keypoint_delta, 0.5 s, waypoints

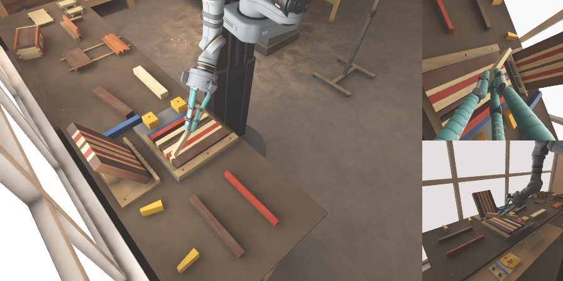R -80 745 658, -28 72 -64, -31 -69 -65, 15. Base. Camera 863, 0 78 62, 100 0 0

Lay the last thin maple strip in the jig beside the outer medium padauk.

R457509581455500533444507548 B500500500
